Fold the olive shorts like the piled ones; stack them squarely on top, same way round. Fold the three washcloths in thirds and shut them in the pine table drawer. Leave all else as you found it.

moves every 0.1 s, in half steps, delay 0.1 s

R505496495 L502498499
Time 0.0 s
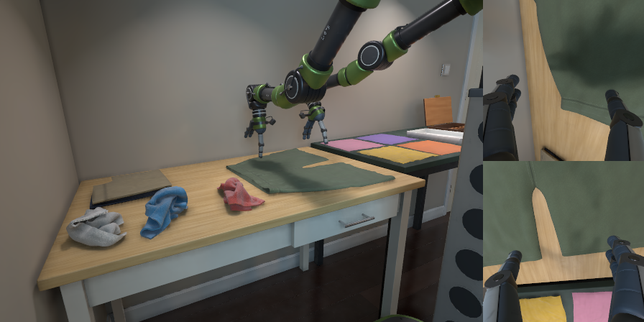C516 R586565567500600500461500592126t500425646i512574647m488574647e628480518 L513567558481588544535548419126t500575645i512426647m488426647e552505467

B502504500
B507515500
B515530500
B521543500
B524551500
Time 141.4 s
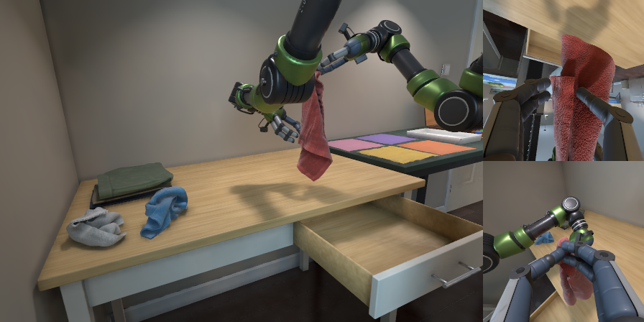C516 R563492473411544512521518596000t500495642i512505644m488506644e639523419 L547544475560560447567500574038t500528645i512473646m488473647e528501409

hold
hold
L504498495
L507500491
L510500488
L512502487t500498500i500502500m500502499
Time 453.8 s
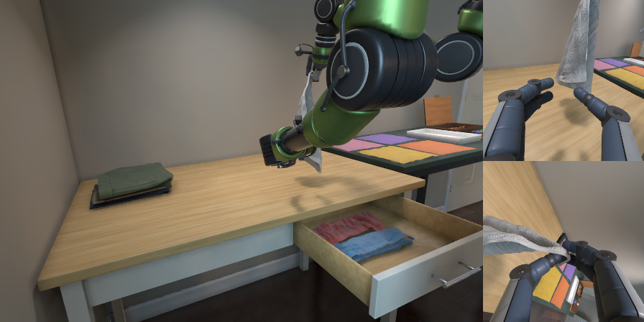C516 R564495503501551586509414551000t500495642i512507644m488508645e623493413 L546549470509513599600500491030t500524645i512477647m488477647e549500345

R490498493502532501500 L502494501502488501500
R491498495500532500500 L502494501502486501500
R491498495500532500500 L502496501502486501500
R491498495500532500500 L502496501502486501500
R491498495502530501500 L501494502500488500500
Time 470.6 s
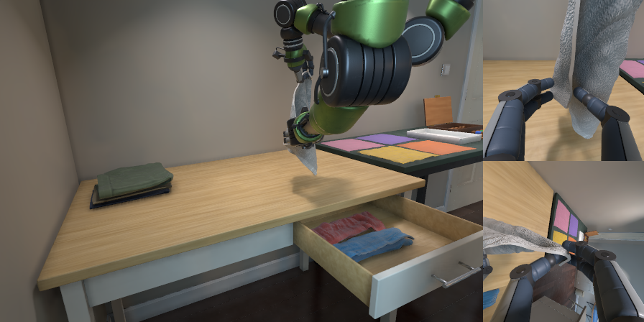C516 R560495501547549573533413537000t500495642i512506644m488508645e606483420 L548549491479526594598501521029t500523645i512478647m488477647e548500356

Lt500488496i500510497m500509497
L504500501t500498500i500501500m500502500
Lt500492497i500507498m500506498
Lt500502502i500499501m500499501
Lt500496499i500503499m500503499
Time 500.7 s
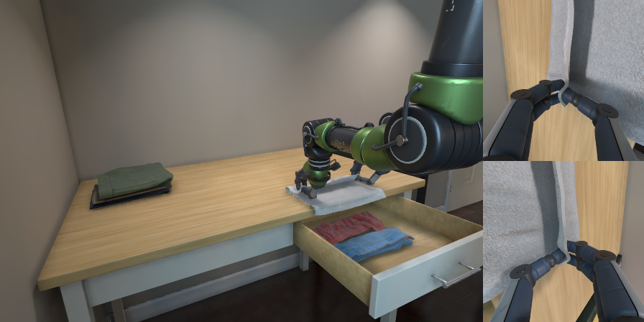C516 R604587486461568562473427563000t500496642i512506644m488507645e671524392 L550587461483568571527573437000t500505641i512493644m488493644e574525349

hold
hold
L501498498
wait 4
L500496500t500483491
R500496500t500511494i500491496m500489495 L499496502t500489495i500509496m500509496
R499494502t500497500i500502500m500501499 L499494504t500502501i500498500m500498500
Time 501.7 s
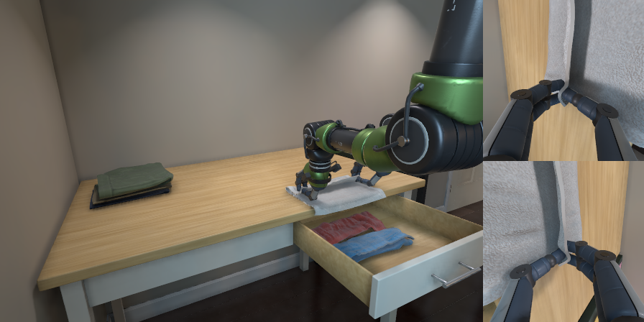C516 R604588486461568562473427563000t500495642i512506644m488507645e671524392 L550587461483568571527573437000t500505641i512493644m488493644e574525349

R499492504t500488503i500510502m500509501 L497494503t500512504i500491502m500491502
Rt500486504i500511503m500510502 Lt500514504i500489502m500490502
Rt500487504i500510502m500509502 Lt500513504i500491502
R505496497t500492502m500506501 L500494494t500507501i500494501m500494501
R510494493t500496500i500504500m500504500 L499492487t500504500i500495500m500495500
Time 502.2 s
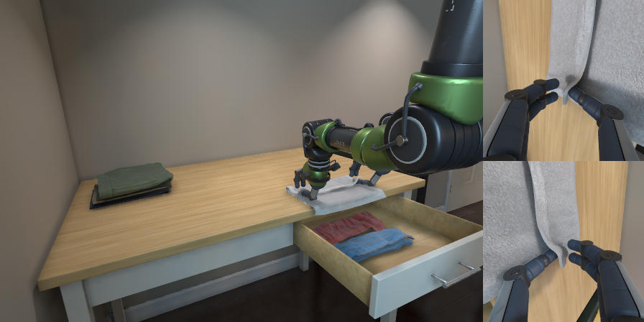C516 R604587486461568562473427563018t500482646i512517647m488517647e670524393 L549587462483568571527573437019t500519646i512483647m488483646e574524350

R516492486t500496500i500503500m500504500 L500492479t500503500
R522492479t500495500i500503500 L500492471t500503500i500496500m500496500
R528490475t500494500i500504500m500504500 L500492463t500503500
R531492471t500497500 L499490458
R525492478t500499500 L499492466
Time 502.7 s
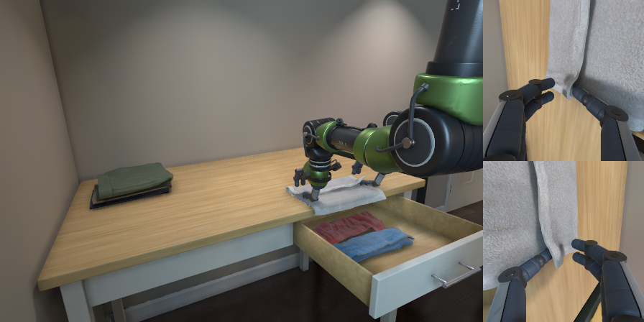C516 R607586484461568562473427563029t500475645i512522647m488522647e674525389 L549585458483568571527573437028t500523646i512478647m488478646e575525345

R514496485
Rt500501500
hold
L501500498
hold
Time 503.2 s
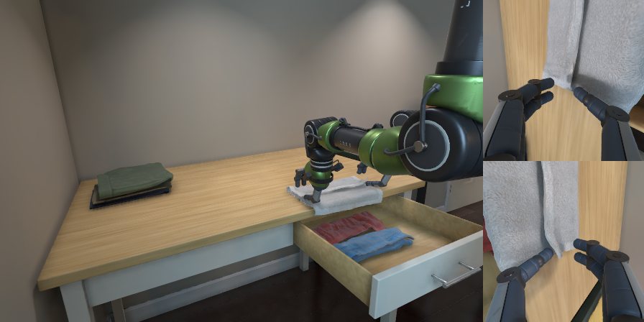C516 R610585481461568562473427563030t500476645i512523647m488523647e675525387 L549585454483568571527573437030t500524646i512478647m488478646e575525342

hold
hold
R501498496
hold
hold
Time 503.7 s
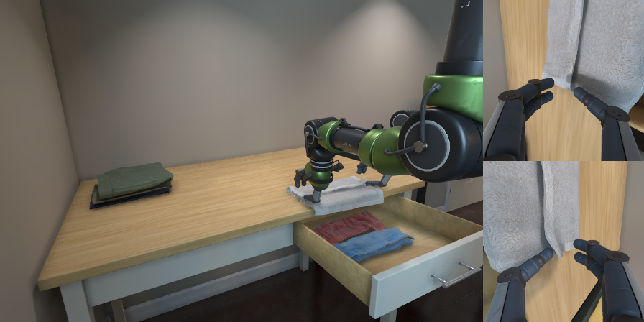C516 R610585481461568562473427563030t500476645i512523647m488523647e675525387 L549585454483568571527573437030t500524646i512478647m488478646e575525342

hold
hold
R505496495501494498500 L500496494499506502500
R508494494502486494500 L501494490496512505500
R513492489501476490500 L499494481493524509500
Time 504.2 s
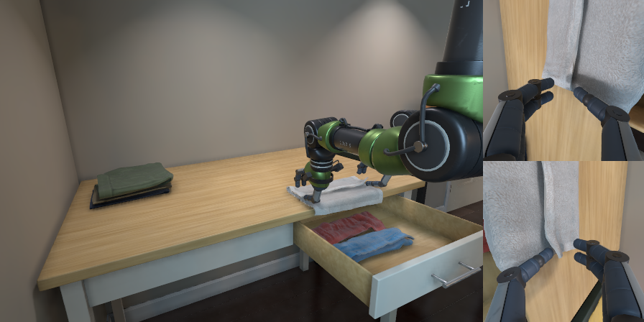C516 R610585481460568561472427563030t500476645i512523647m488523647e675525386 L549585454484568572526573437030t500524646i512478647m488478646e575525342

R516492486502468486500 L500492477491532510500
R522492481502462484500 L499492473490538512500
R522492479502460484500 L498492470490540512500
R522492479502458486500 L496492470490542512500
R522494479504458487500 L497494468492542512500
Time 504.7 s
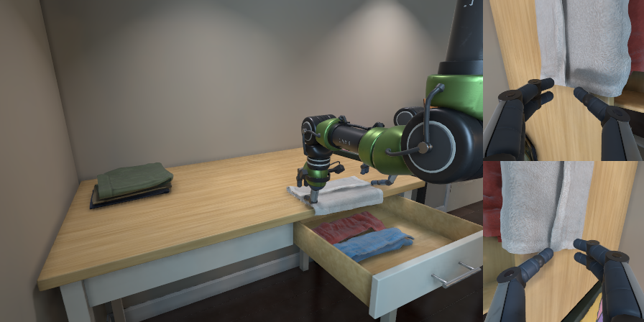C516 R613584478454571553452430553030t500476645i512523647m488523647e676525385 L549583450494571570506570429030t500524646i512478647m488478646e576525340

R524494480504456487500 L497494468494544513500
R524496480505456489500 L499496466494544513500
R525496478505456489500 L499498466495544511500
R523498477507458491500 L498498468497542512500
R523498477507458491500 L497500468499542510500
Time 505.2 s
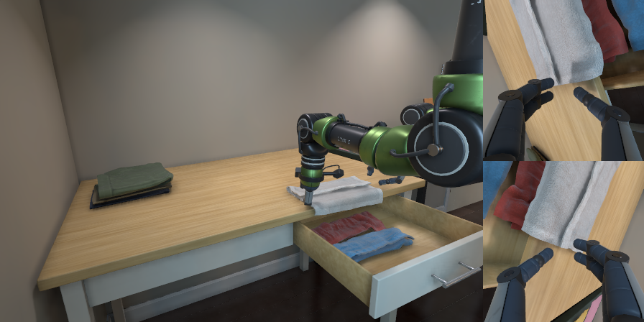C516 R617583474446574540434433534030t500476645i512523647m488523647e678525382 L549583444509574567479567428030t500524646i512478647m488478646e577525338

R522500479508456494500 L497502468501544511500
R523502477508456494500 L497502468502544509500
R522502479509456496500 L497502468504544509500
R522504479509456496500 L498502470504544509500
R522504481509456498500 L498506470506544508500
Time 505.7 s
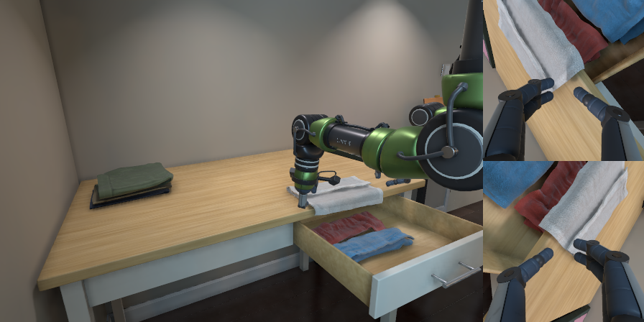C516 R621583470439575527425435510030t500476645i512523647m488523647e679525379 L548583438523575563455565439030t500524646i512478647m488478646e578525334

R520506479511456499500 L500508471506544508500
R520508481510458501500 L499508473509542507500
R518510480512458503500 L499508475510542507500
R517510482511458505500 L499510475511542505500
R515512483513458506500 L500512477513542506500
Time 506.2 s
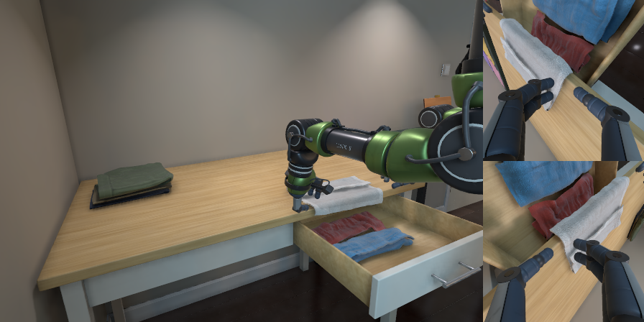C516 R625585466433573513426435484030t500476645i512523647m488523647e680525375 L548585433537573557437565458030t500524646i512478647m488478646e580525332

R513512485514458508500 L500514479515542504500
R510514486514458508500 L501514482517542505500
R510514488514460510500 L500516484518540503500
R507514491512466510500 L501514488516534502500
R506512493510472509500 L500512492512528501500
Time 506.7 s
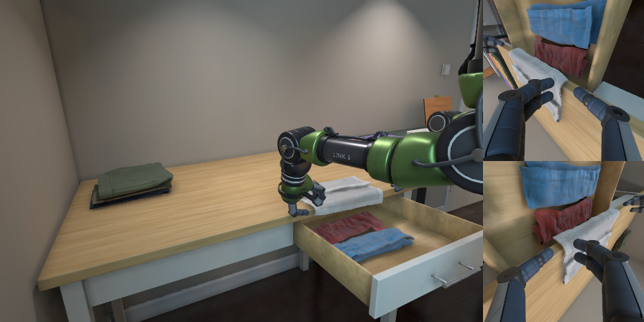C516 R627587463427569499438434459030t500476645i512523647m488523647e680525374 L549588429551568552427566484030t500524646i512478647m488478646e581525332

L499508496508518502500
L501504496
hold
R501500498502500501500
hold
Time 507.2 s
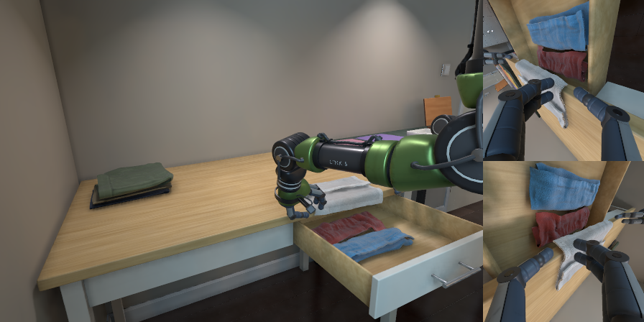C516 R627589462426567494444434450030t500476645i512523647m488523647e679525374 L549589428555567550425566494030t500524646i512478647m488478646e581525332

hold
hold
R501500498498502501500t500496500i500504500m500504500
R502500501495504503500t500488500i500512500m500512500
R501502502490508506500m500511500
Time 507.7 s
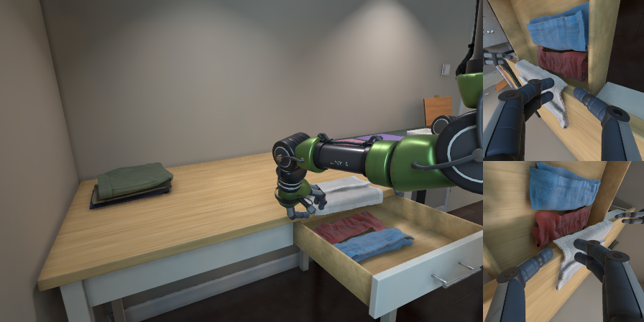C516 R627589462425566495444433451038t500472646i512527647m488527647e679525374 L549589428555567550425566494030t500524646i512478647m488478646e581525332

R498506506488512507500
R496508505486514506500
R496510507484514506500
R494510507483514508500
R492510508483514508500
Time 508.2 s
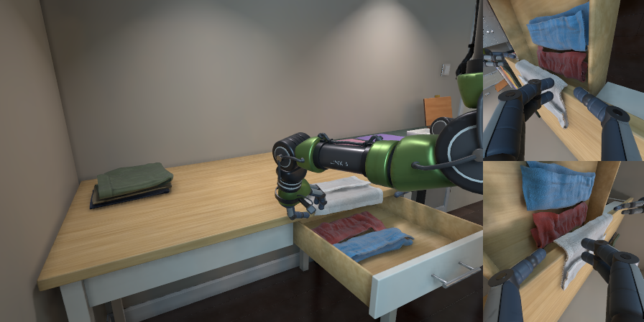C516 R627590464422562495444426463054t500464645i512535647m488535647e678525377 L549589428555567550425566494030t500524646i512478647m488478646e581525332

R490510507483516508500
R490510507483516508500
R489510509483516508500
R487510509485514508500
R488510507485514508500
